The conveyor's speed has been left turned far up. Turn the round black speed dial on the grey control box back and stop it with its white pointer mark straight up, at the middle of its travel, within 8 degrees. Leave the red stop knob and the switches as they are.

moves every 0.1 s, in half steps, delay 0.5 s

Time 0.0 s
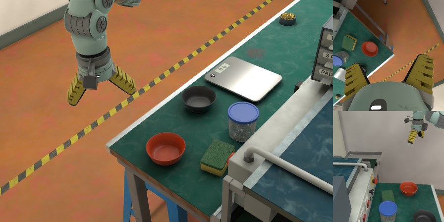C542 R456639416500600499402500479087e473592452

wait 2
R503500495498498500500
R510502488496494499500
R517504481491490497500e500506500
R524504473489486496500e498512500
R531506468487482496500e498514500
R542506462485478495500e500514500
R552508462482474491500e500516502
R562510462481472487500e498518502
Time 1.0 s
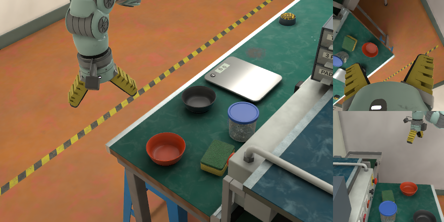C542 R457639414501600497403500476087e473592452

R571514467481470485500e496522503
R582516471483468483500e497522505
R592518480484466478500e497524505
R602518490485466472500e495526507
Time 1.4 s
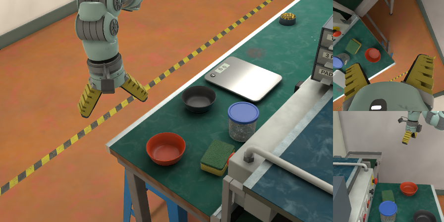C542 R465640408505599489407501464087e473595452

R609518505488466470500e494530509
R611518519492468465500e494530509
R611518531497470462500e492532510
R609518543500474457500e492532512
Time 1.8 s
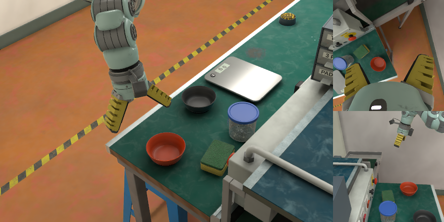C542 R480643401519596479417504445087e473599452

R603516555508478456500e488534514
R594512562514484453500e486534515
R585506566518488454500e486534515
R577500567522494453500e487532517
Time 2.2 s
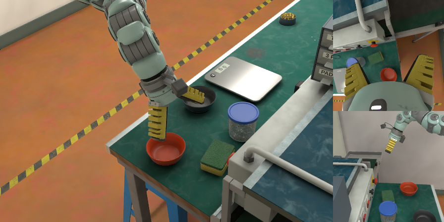C542 R501647403543588481434516427087e472604453

R565498566528500454500e485532519
R553494558533506456500e485532519
R542494551535510459500e485530519
R532494541538514463500e485528519
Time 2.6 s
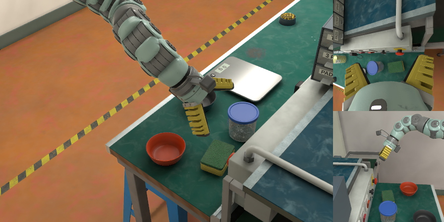C542 R521650414569572494453539421087e470611455

R522496535539516467500e485524521
R514496524539520469500e487522521
R509500517538520475500e485520519
R504506509537522479500e487518519
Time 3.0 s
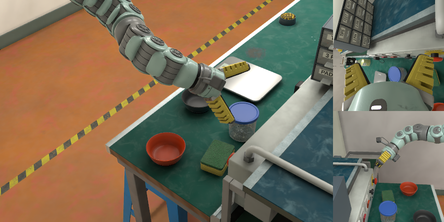C542 R534649426588548505468566432087e467617458

R499508506534520484500e491516518
R497510505530518486500e493512518
R494512501527518489500e492512514
R494512501523516492500e492508514
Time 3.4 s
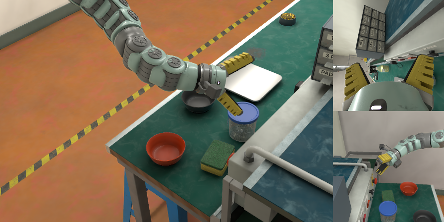C542 R538648432597526504479587456087e465622462

R494510501519512495500
R496508501513508496500
R498504498
R500502500502502500500
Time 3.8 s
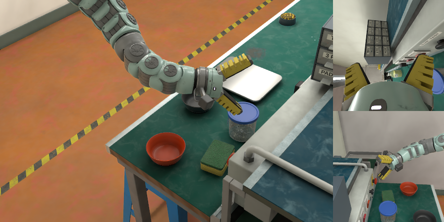C542 R538650433599515496484597480087e463625465

R500500498
hold
hold
R500504500
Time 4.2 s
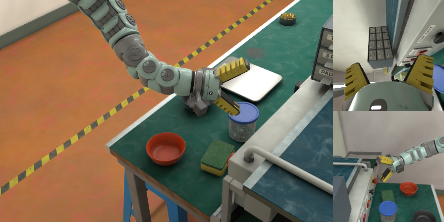C542 R537652434599512490487599493087e462627468

R500514500e498516498
R500528498e498532498
R500542500e500544498
R500554502e499548494
R500554500e499548494
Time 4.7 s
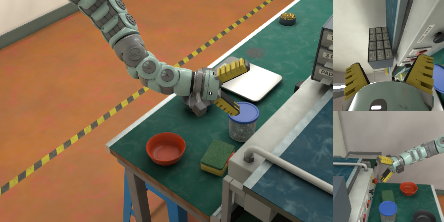C542 R537652433599512489487599494087e462627468

R500548500e500546498
R500544502e500544500
R500542502e500542500
R500540500e500542500
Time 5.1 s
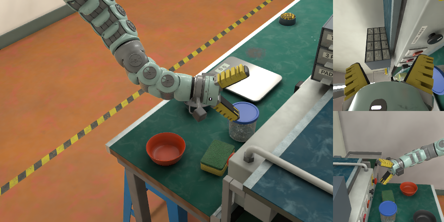C542 R537658433599512489487599494087e461632467

R500542500e502542500
R500542502e500542502
R500538500e501540504
R500526500e501536508
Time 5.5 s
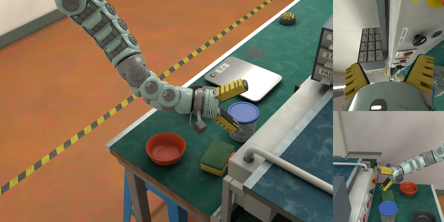C542 R537668433599512489487599494087e461641467

R500512500e501522506
R500502500e501506504
hold
hold
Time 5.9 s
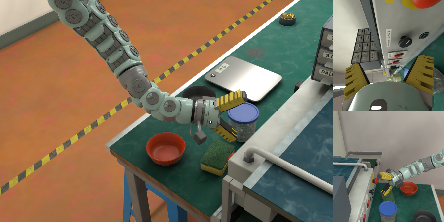C542 R537676433599512489487599494087e461650467

hold
hold
hold
hold
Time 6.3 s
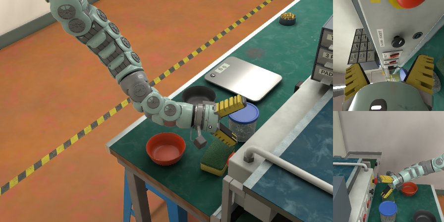C542 R537680434599512489487599494087e461655468

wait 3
R516510485500500500460
R528520473500500498460
R529522466500500498460
R522522476
R518522485500500500460e501498439
R514518487500500500460e501496439
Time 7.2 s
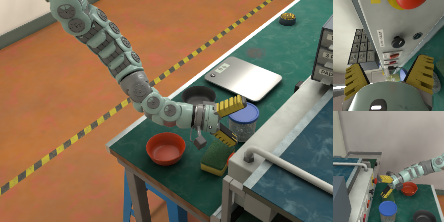C542 R537680433599512489487599494087e461654468

R508518486500500502460e503494447
R504512489501500504460
R501506494500500502460
R500502500500500500460
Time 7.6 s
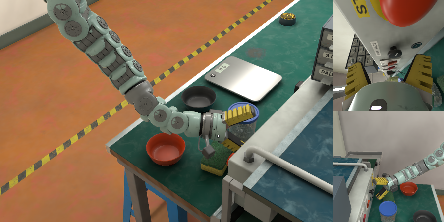C542 R542684428599511489488599494080e463655456

R498500500500500500460
hold
R500498500
hold
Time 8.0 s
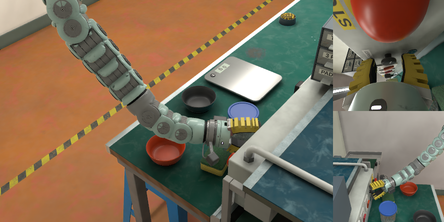C542 R544687426599512489488599494049e464654446

hold
hold
hold
hold
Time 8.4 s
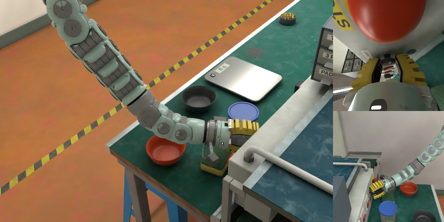C542 R544687426599512489487599494029e464654446

R502498500
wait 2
R502498502489500508500
R502498502481500518500
R502500500474502523500
R502502502470502526500
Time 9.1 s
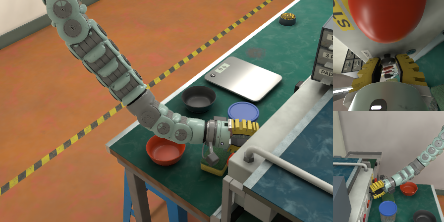C542 R544687426599512489487599494029e464654446

R500502502466500528500
R500502500467500530500e507496539
R500502500469500530500
R500504500468498528500
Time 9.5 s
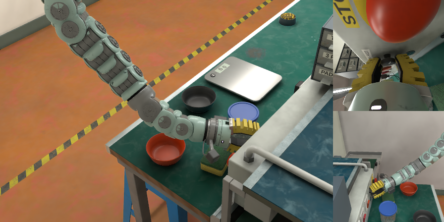C542 R544687426597519487479597486029e464653450

R498504498470498528500
R498504498469498530500
R498504498469498532500
R498506498471498532500
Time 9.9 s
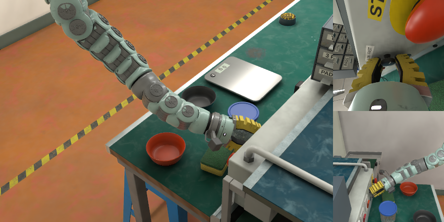C542 R544687426592534481462586466029e467652460

R496506499471498532500
R496506499471498532500
R496506499473498531500
R496506499475496529500e516484507
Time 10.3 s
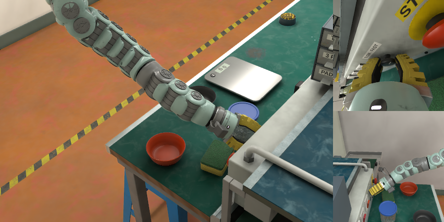C542 R544687426585546473447568449029e469649465

R494508499477496531500
R494508499475496531500e507506503
R493508497473498533500
R493506497472500536500
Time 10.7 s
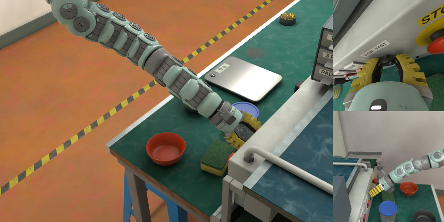C542 R544687426574557463435544438029e474643469

R491506496472500536500
R493506495474500535500
R493506495474500535500
R491506496474502535500
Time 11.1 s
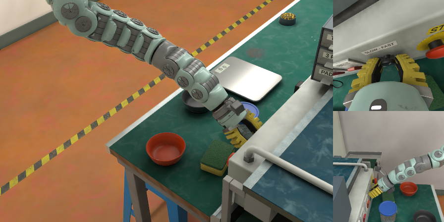C542 R544687426563563455431520431029e477641471

R493506493475502533500
R493506493477504531500
R491504494482502524500
hold
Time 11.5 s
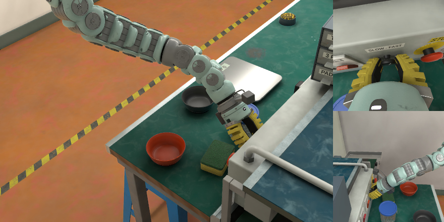C542 R544687426549566443430491430028e480642471

hold
hold
R493506493501502504540
R491506494499502504540
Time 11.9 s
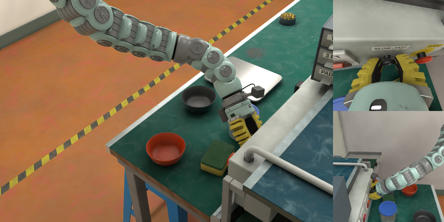C542 R544687426535563431433465434028e486641470

R491506494500502502540
R491506494500502502540
R493506497500502502540
R496508503500500502540
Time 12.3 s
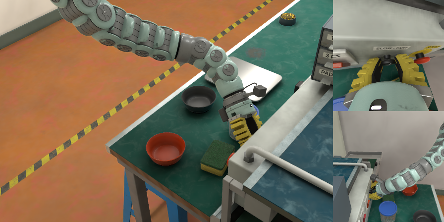C542 R544687426534563430434462435028e487640469

R500502502500500502537
hold
hold
hold
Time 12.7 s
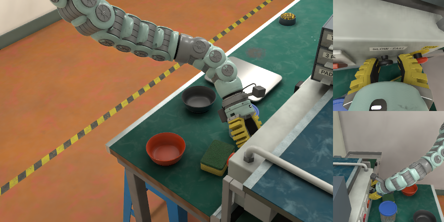C542 R543687425533563429434462435045e487640469

hold
hold
hold
R498500500
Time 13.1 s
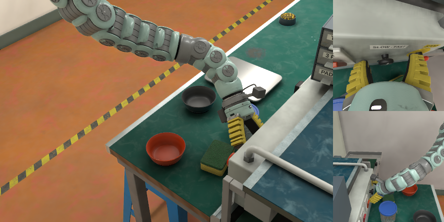C542 R543688425532563429434461436076e487640469

hold
R498498502
R499494504
R496484513
R494472521
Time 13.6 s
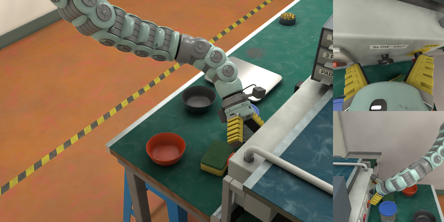C542 R542688425532563429434461436087e488640469

R495456531
R496442533
R496438535
R498440533
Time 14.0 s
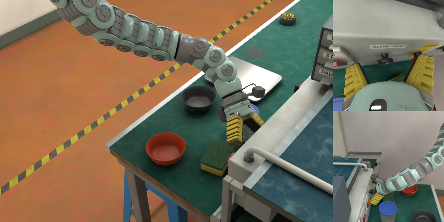C542 R542687425532563429434461436087e487640470

R498452525
R501464518
R501478508
R503492504
